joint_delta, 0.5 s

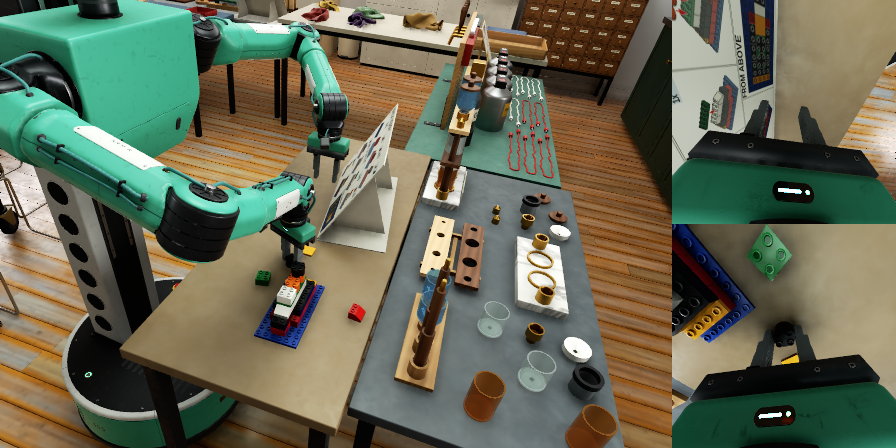R joints 79 6 -112 97 76 -70 25, 449 71 739, 0 0 -100, -95 33 0, 30. L joints 64 75 -83 127 -105 79 -32, 415 347 833, -1 -2 -100, -100 -9 1, 45. Torso joints 604. Base. Camera 824 -684 1475, -27 76 -59, 92 38 8

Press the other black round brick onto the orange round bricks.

R564562522583544475432470 L501500500501500501501500 B500500500
